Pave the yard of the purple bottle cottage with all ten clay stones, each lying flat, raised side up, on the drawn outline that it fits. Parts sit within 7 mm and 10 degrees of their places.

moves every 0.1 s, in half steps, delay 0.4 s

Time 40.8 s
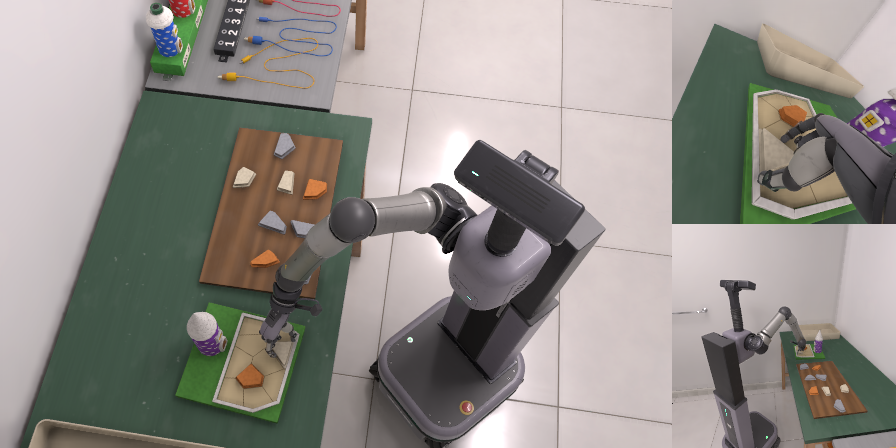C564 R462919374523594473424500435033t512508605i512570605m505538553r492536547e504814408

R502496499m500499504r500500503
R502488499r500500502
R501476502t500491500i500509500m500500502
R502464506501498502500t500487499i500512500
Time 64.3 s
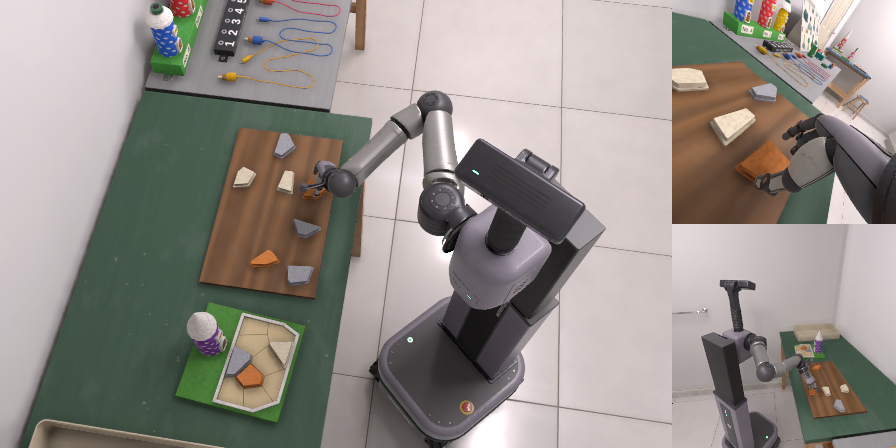C564 R480914488465594500499500600040t513504605i512575605m505537562r492534555e555855505

R498500494
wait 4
R499504498
R499512498
R499520498
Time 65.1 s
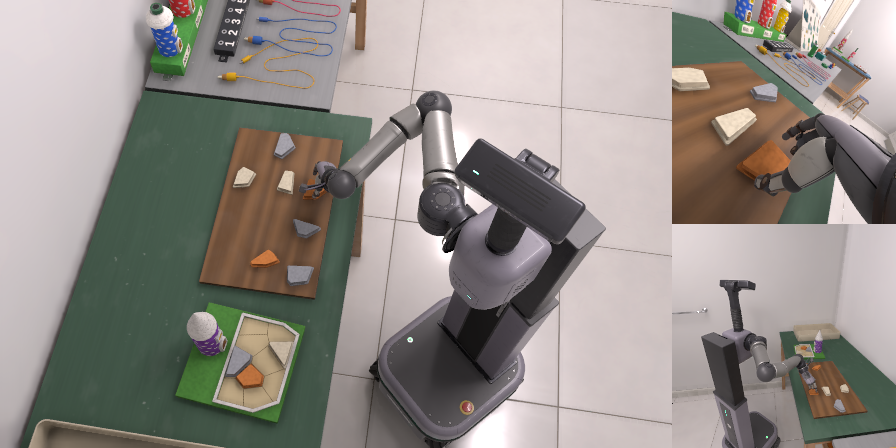C564 R479915487465594500499500600040t513504605i512575605m505537562r492534555e555855505

R500524500t500504500i500496500
R500522500i500495500
R502518499t500504500i500495500
Rt500504500i500495500
R500504497i500495500
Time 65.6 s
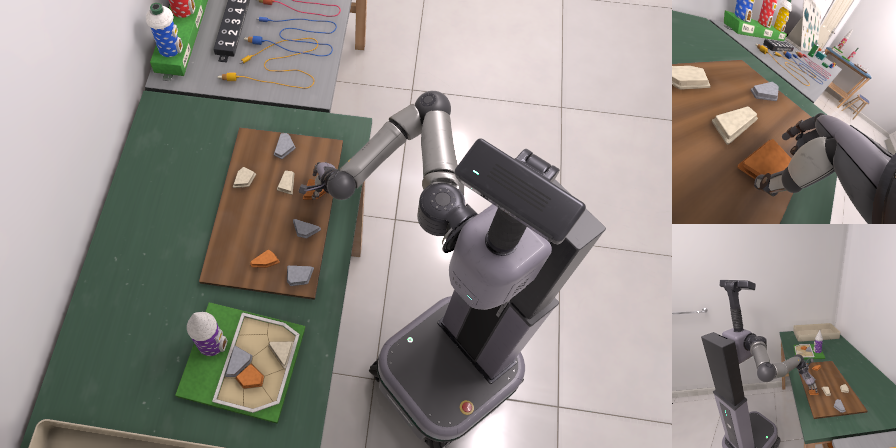C564 R479916487465594500499500600040t513504605i512575605m505537562r492534555e554855505

Rt500503500i501500500
Ri501497500
Rt500507500i501492500m500500497r500500498
Ri500491500
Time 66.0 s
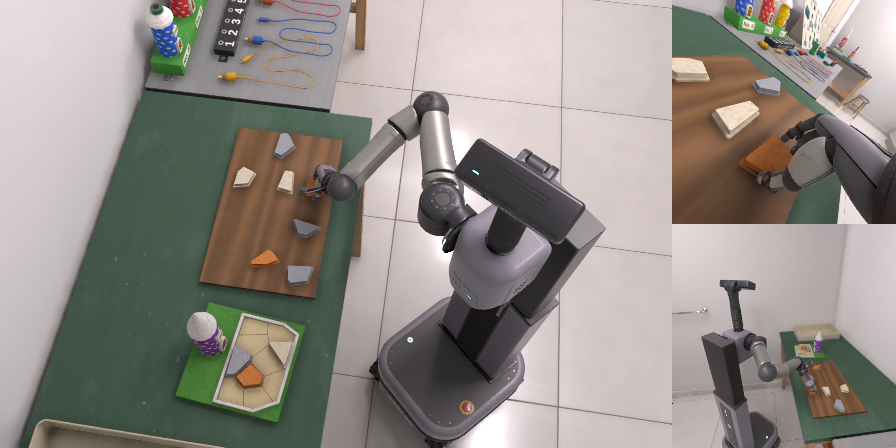C564 R479920488465594500499500600033t513508605i512570605m505537562r492534555e553855505

R500496497t500508499i500490499r500500497
R500488497m500500497
R499476496r500500498
R497462490t501509499i501492499m500500497r500500498
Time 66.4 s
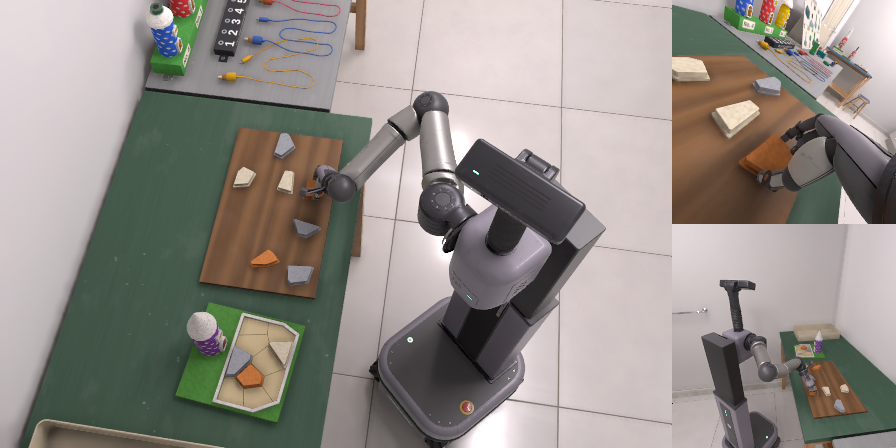C564 R479920488465594500499500600031t513509605i513569605m505537562r492534555e553855505

R490452472m500500497r500500498
R483448444
R472452415m500500498r500501498
R461460390
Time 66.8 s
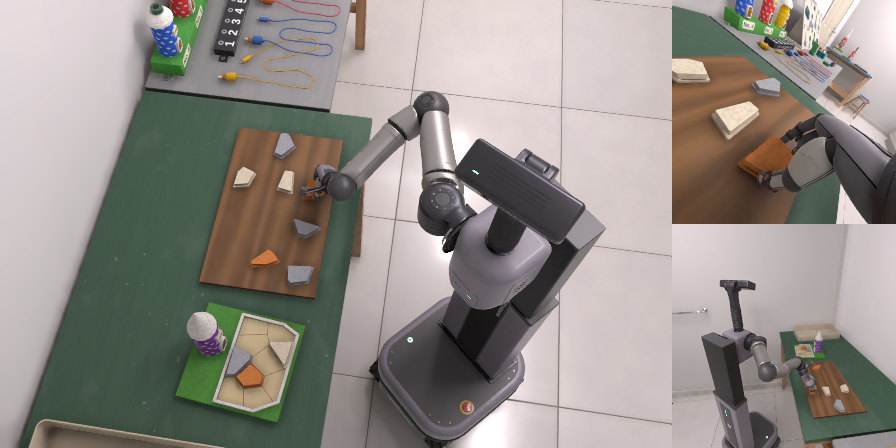C564 R479918487466594500499500600031t513508604i512567605m505537558r492534552e553855505

R457472375500496500500
R454484367500488500500t500509500m500501499r500501499
R455492366500476500500
R455496366500464500500
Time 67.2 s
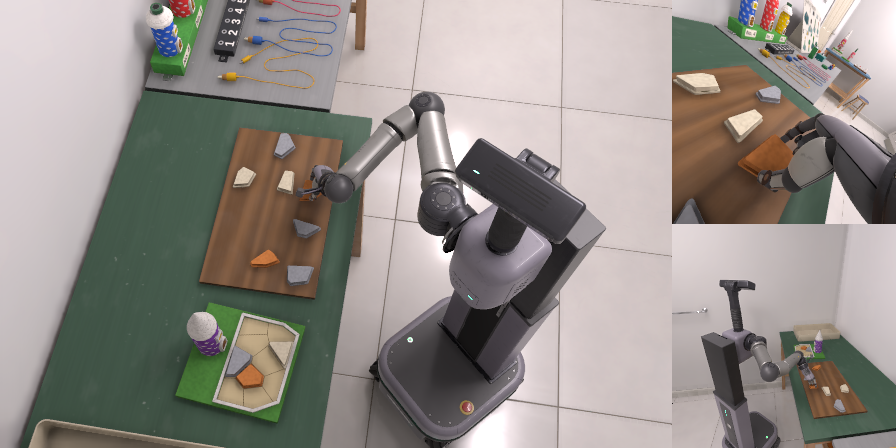C564 R477911481465594500499500600031t513509604i512568605m505537555r492534550e548856505

R456498368500456500500
R456498368500450500500
R455498366500448500500
R455498366500448500500
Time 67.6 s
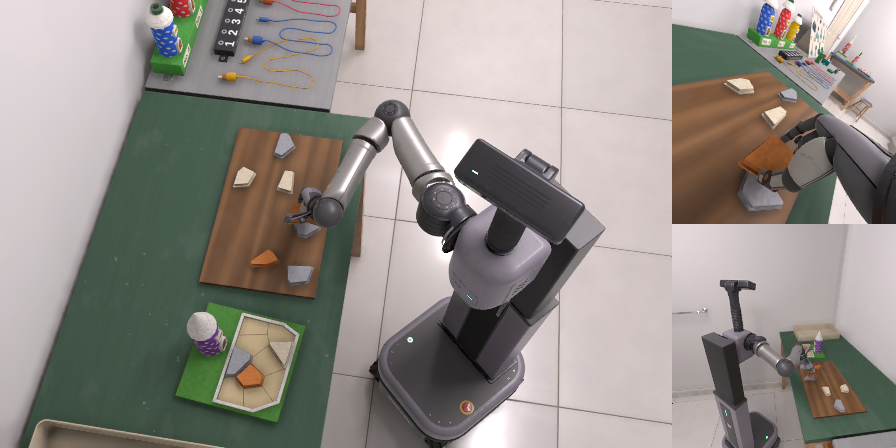C564 R470907460466594498494500600031t513509604i512568605m505538554r492535548e527857499

R455498366500448500500
R454498367498448501500
R455498369498448501500
R455498369498448501500e446498428
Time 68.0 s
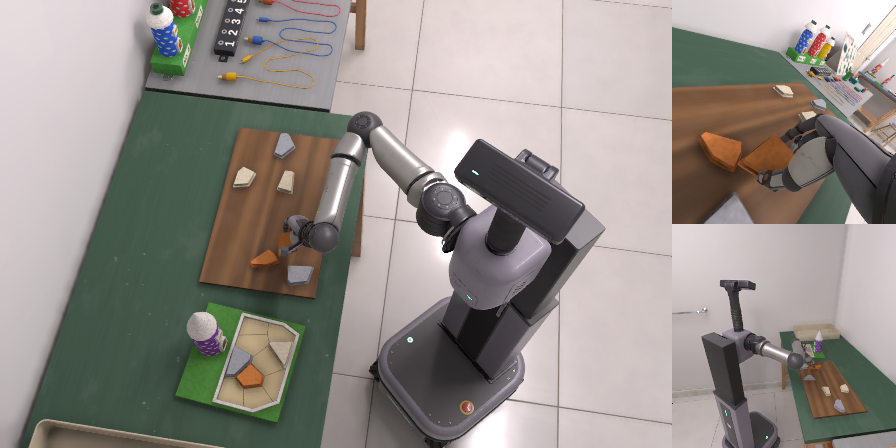C564 R462907439468594489469500595031t513509605i512568605m505538553r492535548e511856490

R455498369500448500500e449500425
R455498366500448500500e455500426
R455498366500448500500e459498422
R455498366498448501500e464498421
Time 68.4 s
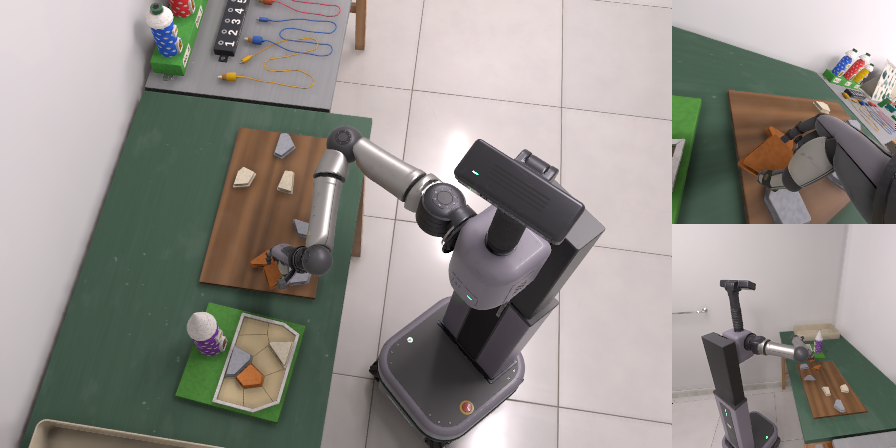C564 R455907417472594480443500582031t513509605i512568605m505538553r492535548e499855478

R455498369498448501500
R455498369498448501500
R454500367498448501500
R454504367498450501500
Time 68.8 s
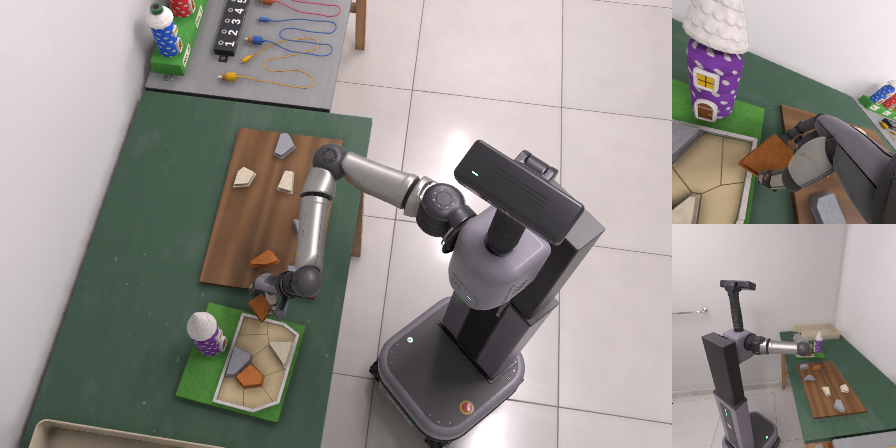C564 R447907395479594474422500562031t513509605i513568605m505538553r492535548e491854465

R453508370498450501500e484510407
R457516378498450501500e491514410
R462520397498456501500e495520419
R475522425498466501500
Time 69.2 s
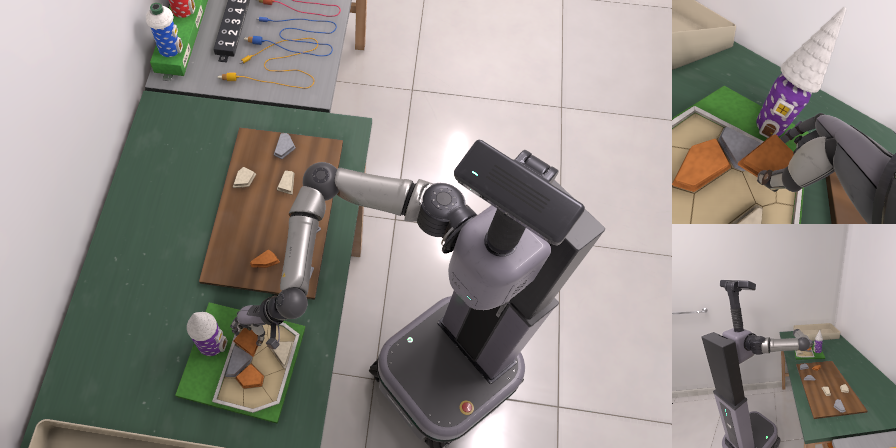C564 R440908374488594468407500537031t513509605i513568605m505538553r492535548e486854451

R483520454498480501500
R494516479498490501500
R499510493
R502506499
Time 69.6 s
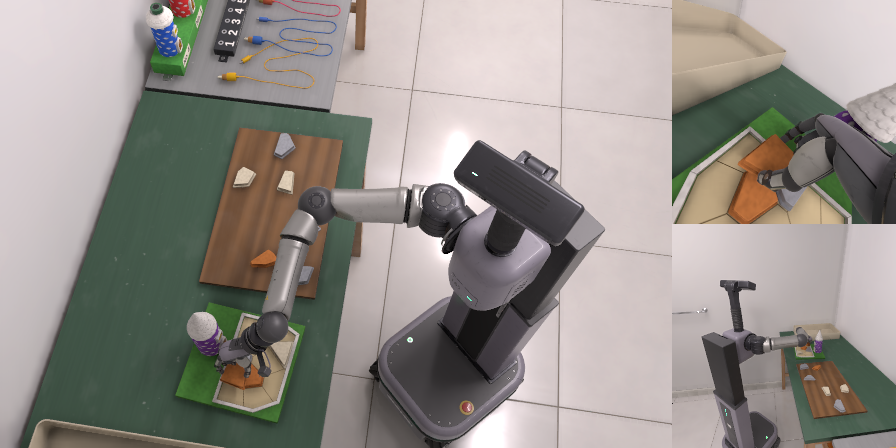C564 R433910353497594466400500510031t513509605i513568605m505538553r492535548e484855436

hold
hold
hold
hold
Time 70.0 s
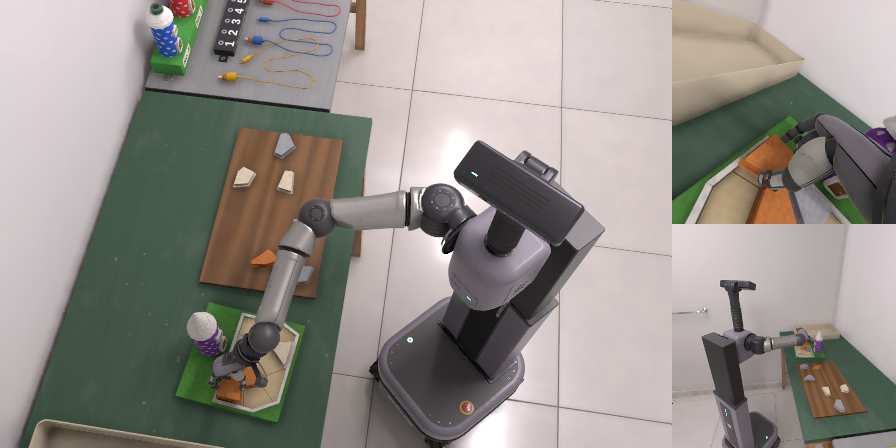C564 R431913348500594465400500501031t513509605i513568605m505538553r492535548e485857431

hold
hold
R504496502
R505496503
hold
Rt502509499r500501499
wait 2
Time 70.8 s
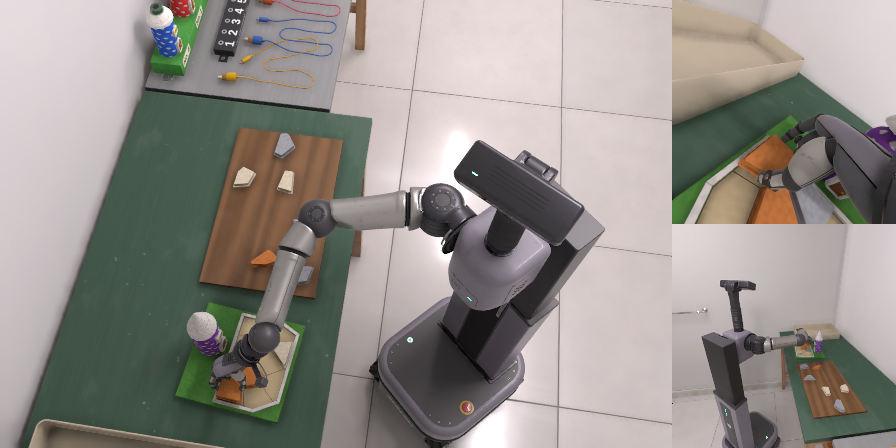C564 R431914348500594465400500501031t513509605i513568605m505538553r492535548e485858431

R502504499
R502510499497500500500
R502516499
R503518500t499509499
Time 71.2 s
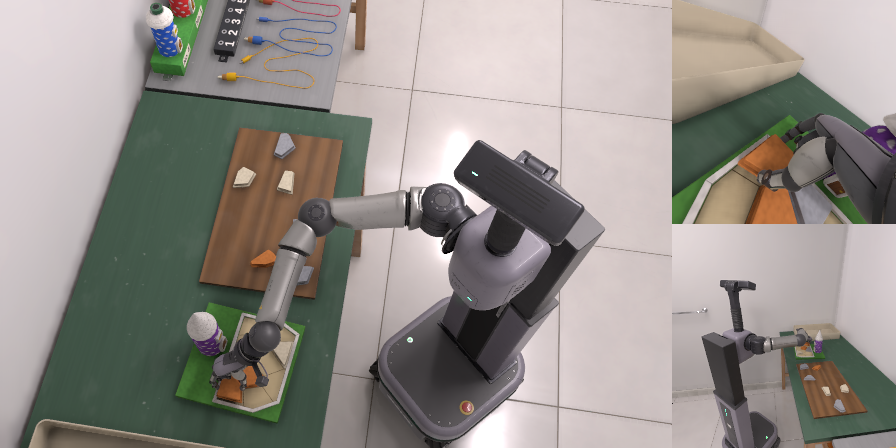C564 R431913348500594465400500501031t514509604i512568605m505538553r492536547e485858432

R503518500
R503516500
R503512500
R502508499
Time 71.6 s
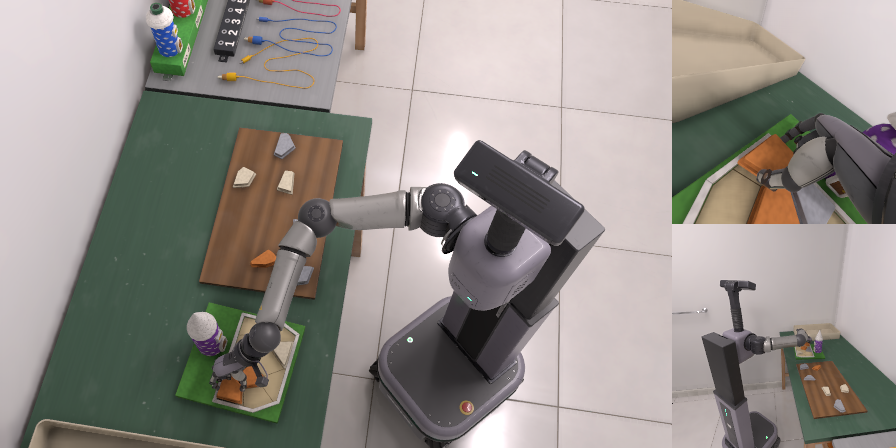C564 R431915348500593464400500501031t514509604i512568605m505538553r492536547e485858432

hold
hold
R504500499
hold
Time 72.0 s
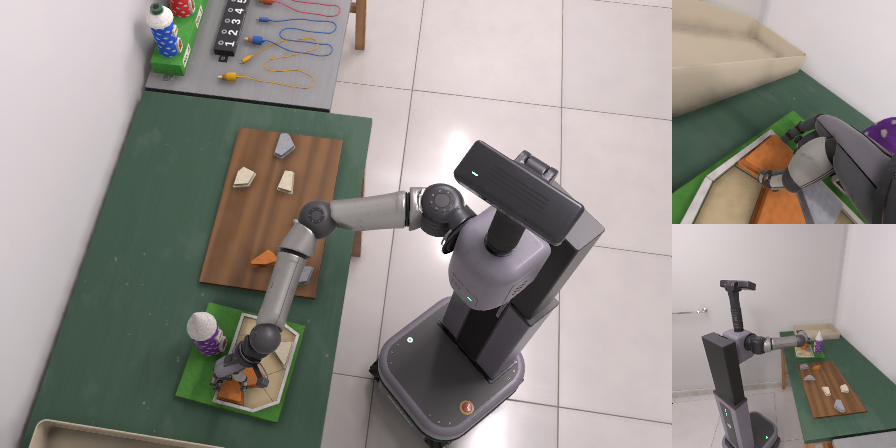C564 R431918348500593464400500501031t513509604i512568605m505538553r492536547e485859431

hold
R503498500
Rt500504500i500496500
Rt499500500i500499500
Rt500498500i500501500
Rt500497500i500503500
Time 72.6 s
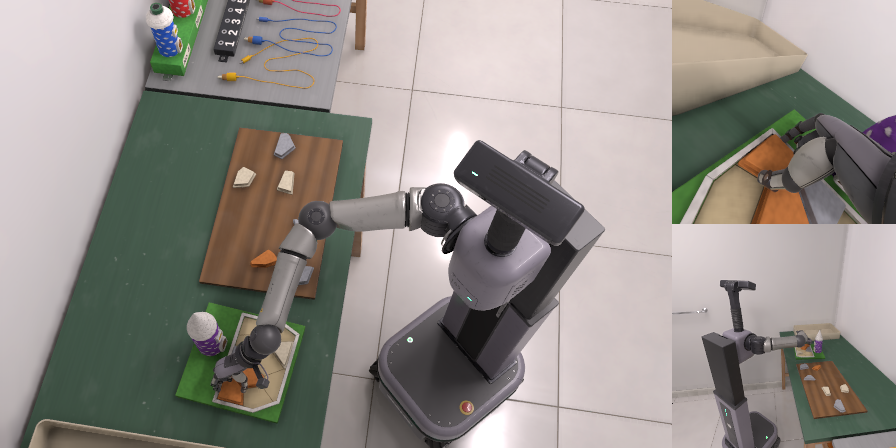C564 R431919348500593464400500501032t513509604i512568605m505538553r492536547e485860431

Rt500497500i500504500
Ri500503500
Rt500499500m500499504r500499503
Rm500500505r500498505
Rt500501500m500500505r500498506
Rm500500505r500499505
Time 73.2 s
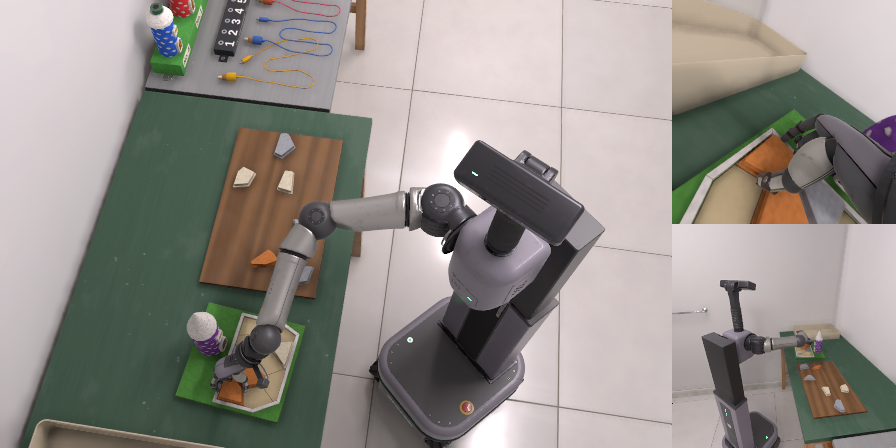C564 R431919348500593464400500501037t512506604i512572605m505538553r492536547e485860431

R503494500m500499504
R503486500r500500502
R504476502t500495500i500506500
R505464506
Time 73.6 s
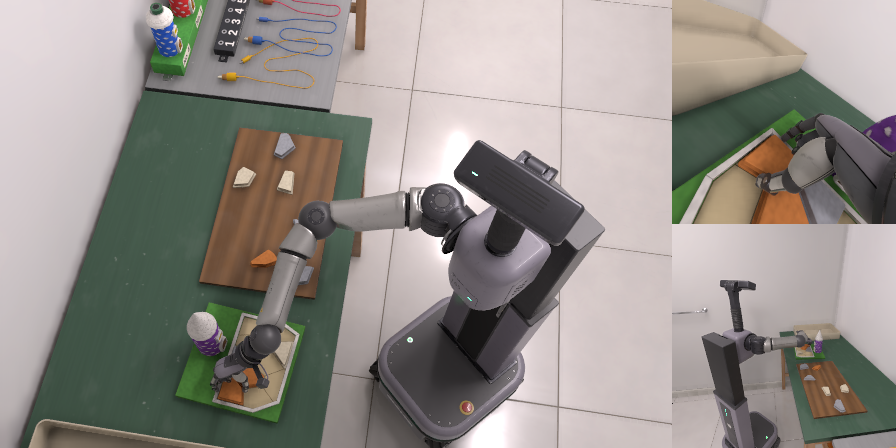C564 R431919348500593464400500501037t512505604i512572605m505537559r492534552e485860431

R513454523498502501500
R526450548e502480568
R541454575496502501500e505482594
R553462596494502499500e514488618
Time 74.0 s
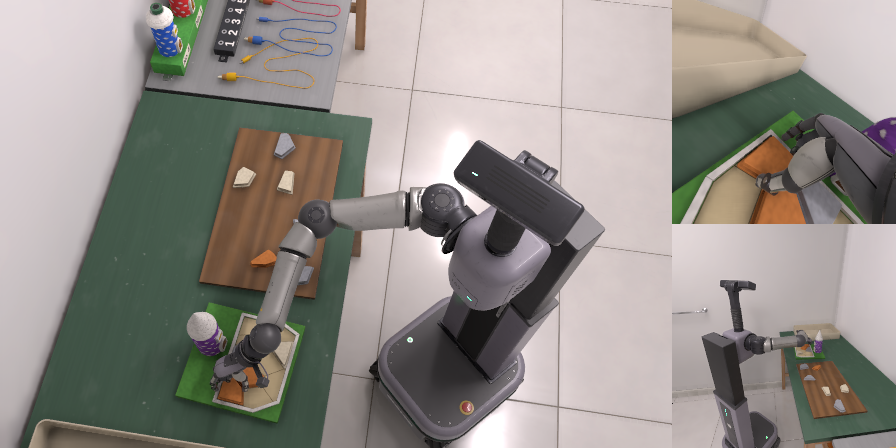C564 R431917348500593464400500501040t512504604i512575605m505536562r492534555e485859431

R560472608494504499500e524492627
R562484614494504499500
R564492616494504499500
R564498616494502499500
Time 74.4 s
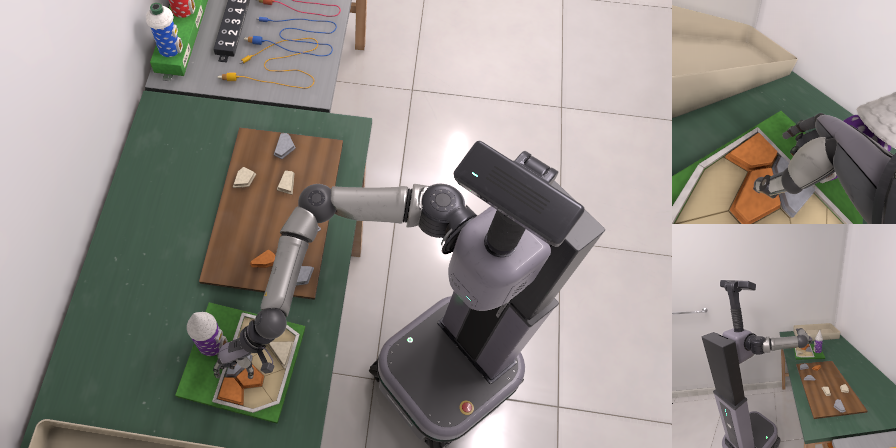C564 R435910356499593463400500502044t512501604i512578605m505536562r492534555e485856440

R565498617494502499500
R565498617494504499500
R562498617494504499500
R564500616494504499500
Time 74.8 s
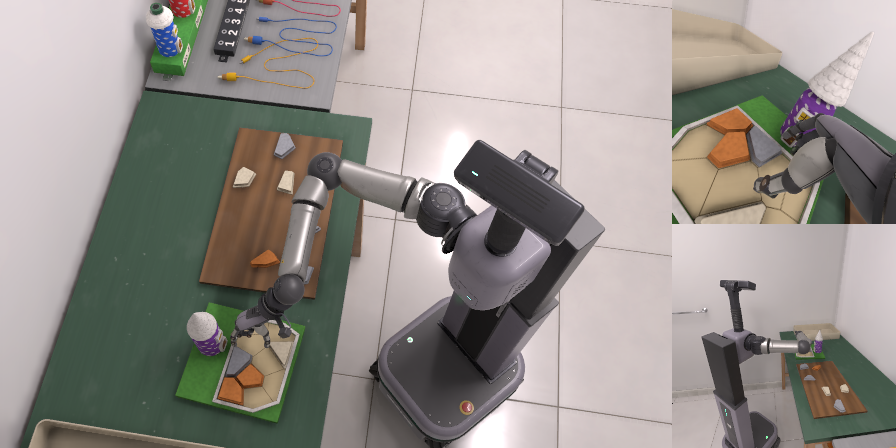C564 R444907375498591460400500504044t512501604i512578605m505536562r492534555e489855461

R564504616494504499500
R564508616e624500595
R561514613496504501500e631498579
R557520608496504501500e634490569
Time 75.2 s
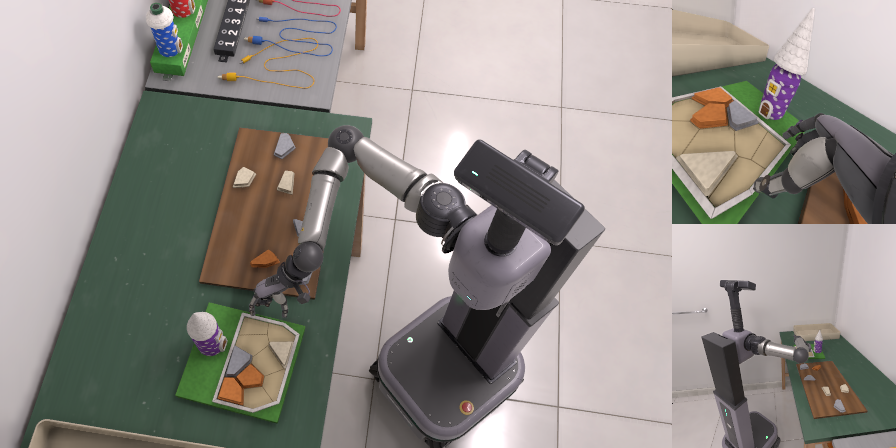C564 R454907394497590456400500506044t512501604i512578605m505536562r492534555e501856480

R548526590
R536528566496502501500
R522528539
R510522518
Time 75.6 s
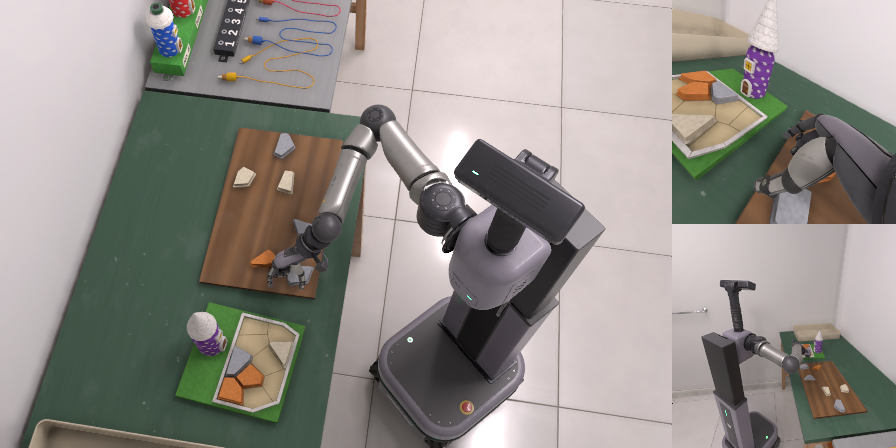C564 R464908413496589454400500508044t512501604i512578605m505536562r492534555e521857496

R504516505
hold
hold
hold
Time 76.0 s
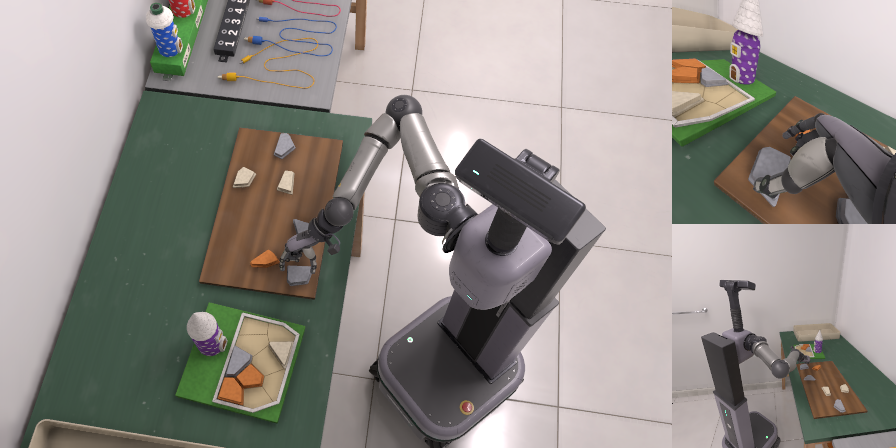C564 R470913424495587452400499509044t512501604i512578605m505536562r492534555e536856502

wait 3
R497500497
hold
R499500496
hold
R500500497
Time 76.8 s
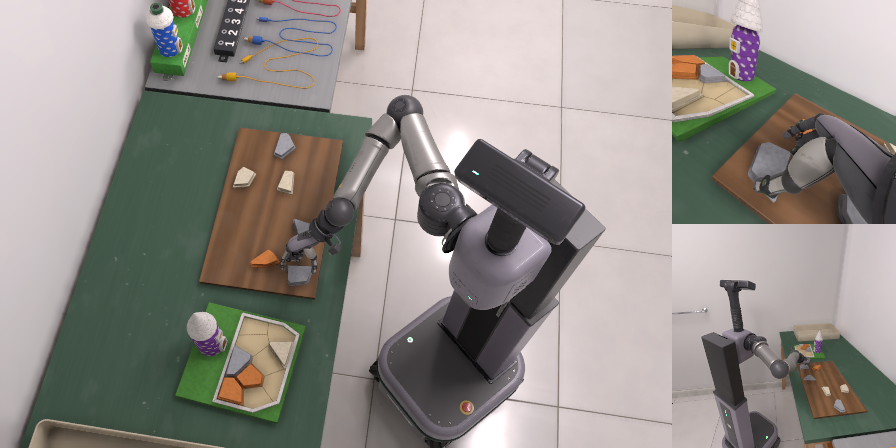C564 R470914424495587452400499509044t512501604i512578605m505536562r492534555e537856503

hold
hold
R500506497
R500512497
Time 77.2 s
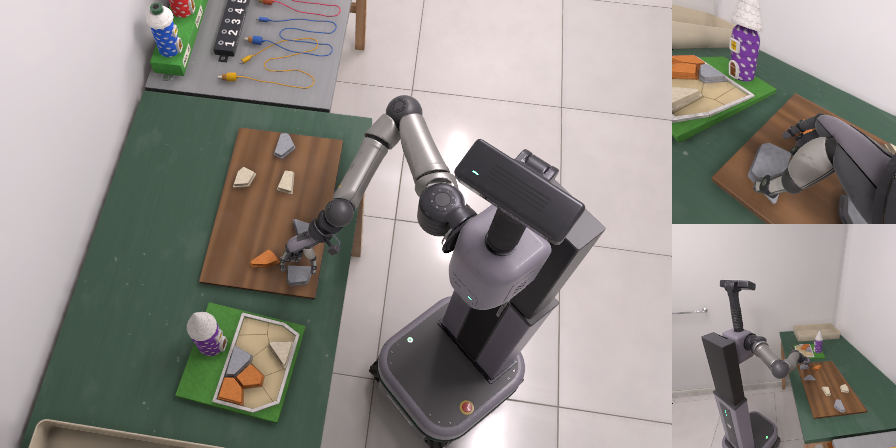C564 R470915424495587452400499509044t512501604i512578605m505536562r492534555e537856503

R500520497
R502524499t500505500i500496500
R502524499502500499500t500506500i500495500
R502518499t500506500i500495500
R500510497t500505500i500495500
Rt500504500i500495500
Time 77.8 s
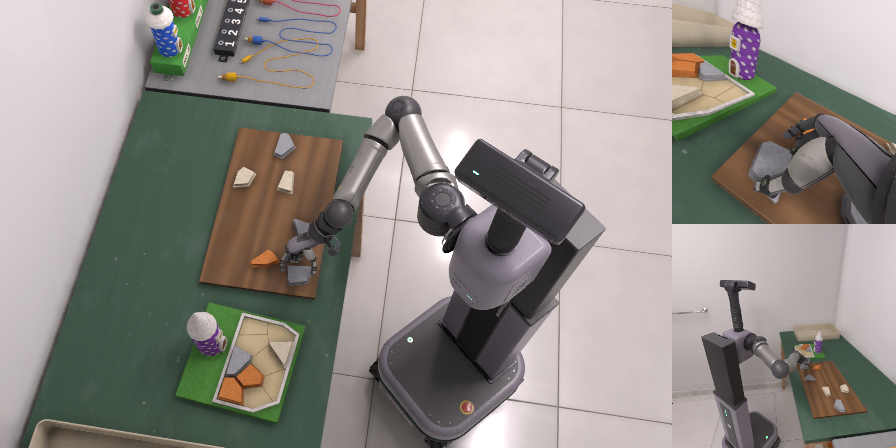C564 R469916424495587452400499509044t512501604i512578605m505536562r492534555e536857502

Rt500502500i500497500
Rt500506500i501493500m500500498r500500499
Rt500508500i501492500m500500497r500500497
Rt500509500i501490500
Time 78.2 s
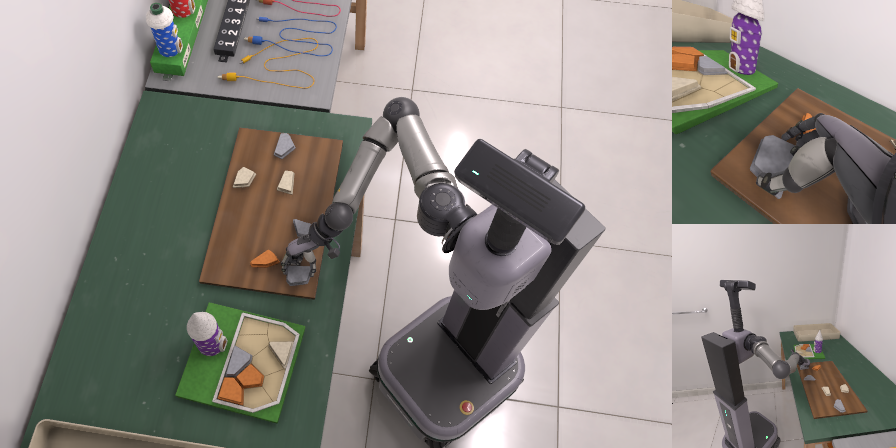C564 R470919424495588452400500509036t512507604i512573605m505536562r492534555e535857502

R502496499m500500497
R500488497r500500498
R497476497m500500497r500500498
R491462495500504500500r500500498
R470454486500510500500
R440448471500520500500t501510500m500500498r500500498
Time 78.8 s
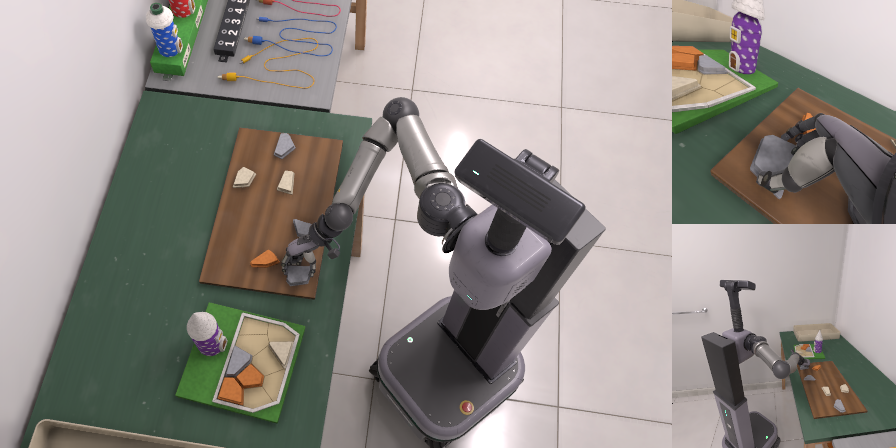C564 R470920424495588452400500509034t513507604i513572605m505536559r492534552e535857502

R415452453500530500500
R397460437500538500500
R397472424500542500500t501509499m500501498r500501499
R408482415501544502500
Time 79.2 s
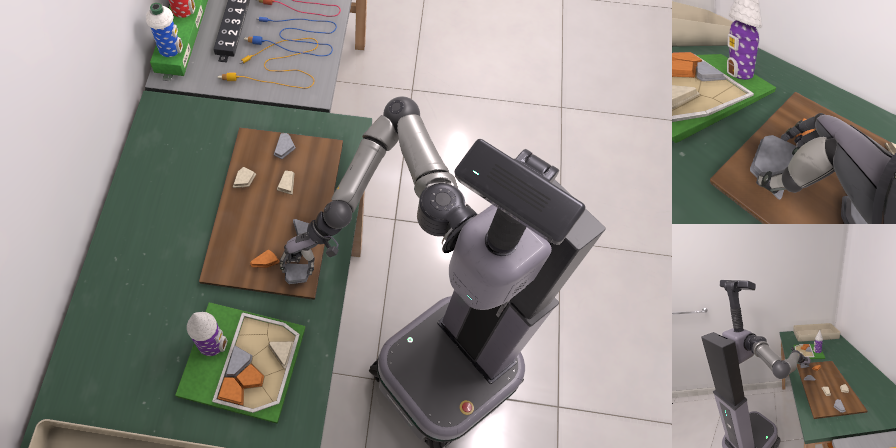C564 R468915423494588452401500511034t512507605i513571605m505536556r492534550e535857502

R427490407500544503500
R446496402500546503500
R464498395500546503500r500501499
R483498390501544502500e410494364
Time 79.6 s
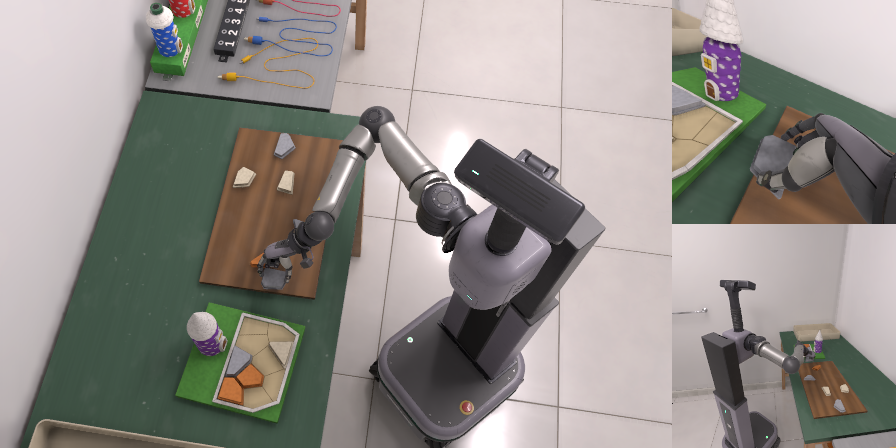C564 R453908415486588454404501529034t513508605i513572605m505537554r492534548e517858494

R503500384500544500500e423500356
R524502377500544500500e439504346
R541510373500544500500e452508337
R557516374501542502500
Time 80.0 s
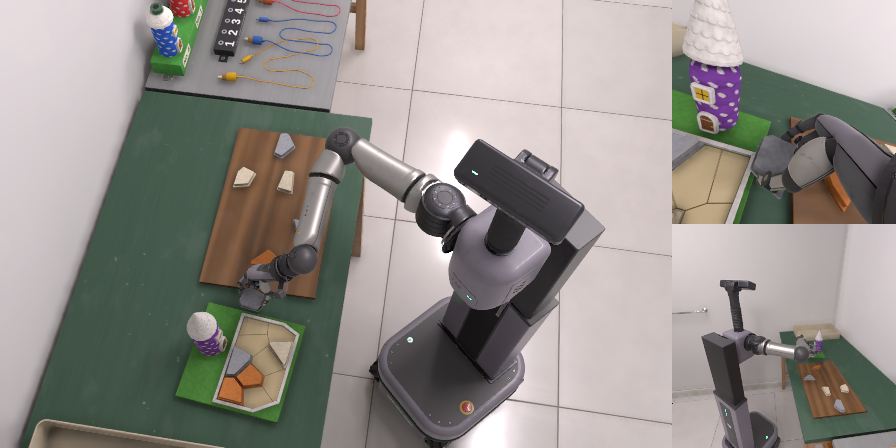C564 R442907400475588459415500553034t513508604i513572605m505537553r492535548e498855476

R559520389501536502500
R551522417501528502500
R536520450498518501500
R519516476e502518462
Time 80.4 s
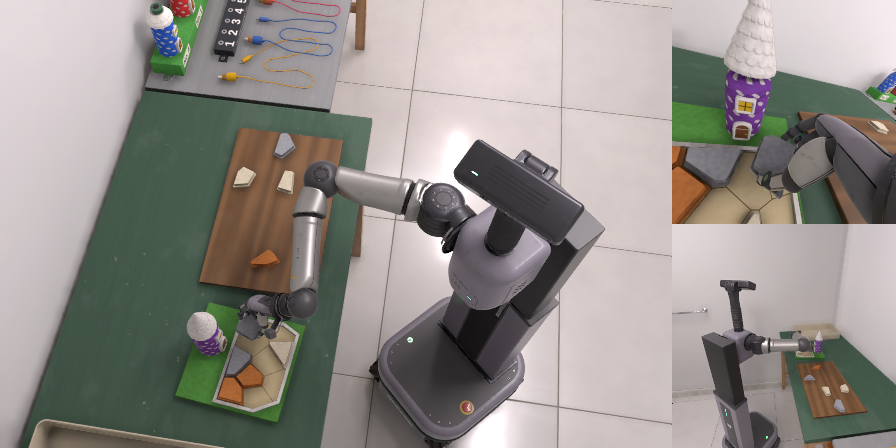C564 R443908381466588467431500572034t513508604i513572605m505537553r492536547e486855451

R509512492
hold
hold
R502498499500500500500
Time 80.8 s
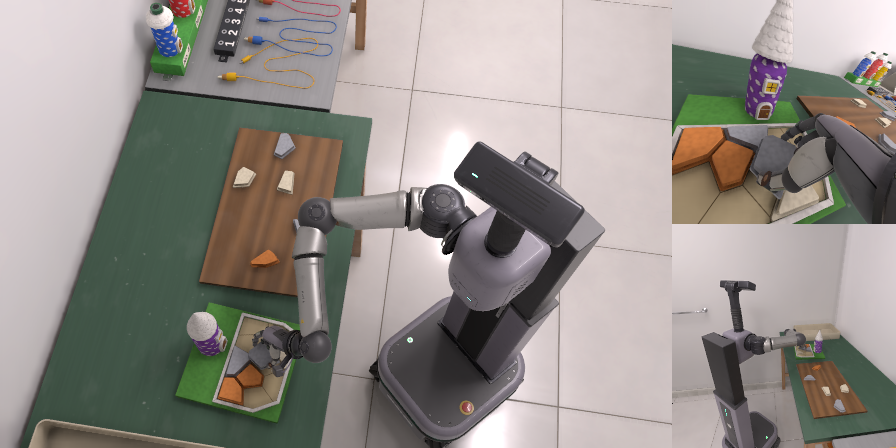C564 R451912366460588474444499583034t513508604i513572605m505537553r492536547e485857431

R502498499
hold
hold
R503504500502502499500
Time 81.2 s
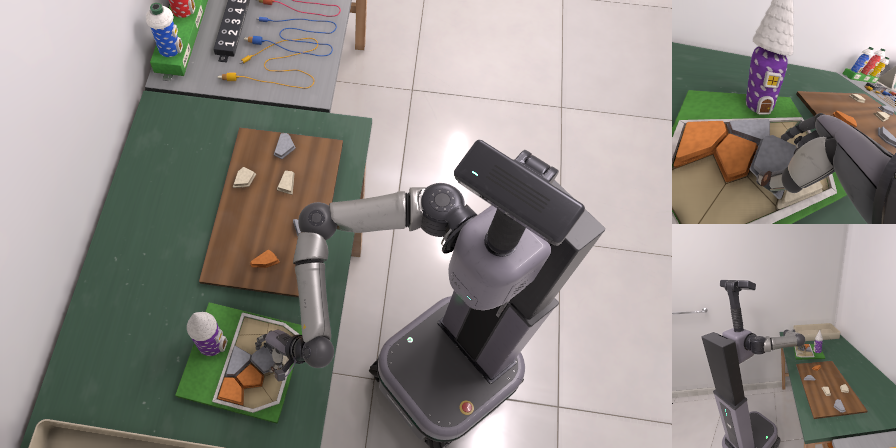C564 R451914365459587474446500584034t513508604i513572605m505537553r492536547e485859429

R503510500
R503516500
R503518500502502499500
R503518500
R503516500
R504512499500498500500
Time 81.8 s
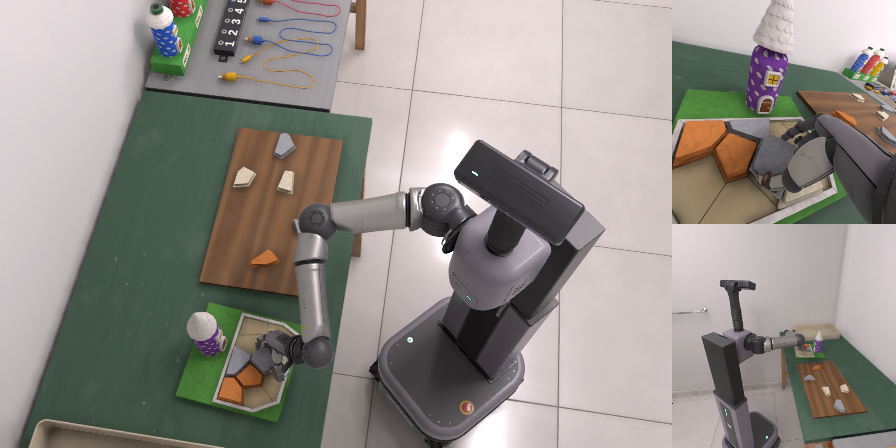C564 R451914366460588475446500584034t513508604i513572605m505537553r492536547e485859429

R503508500
R503504500
hold
hold
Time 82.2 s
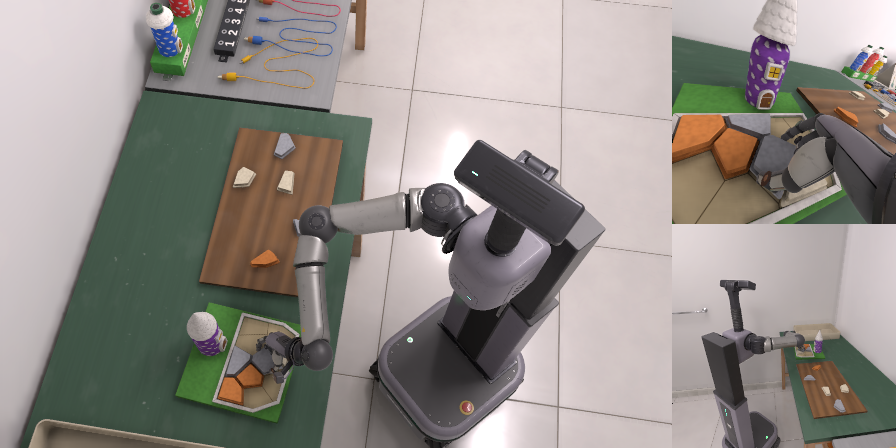C564 R451917366460588475447500585034t513508604i513572605m505537553r492536547e485860428

R503498497
hold
hold
Rt500505500i500496500
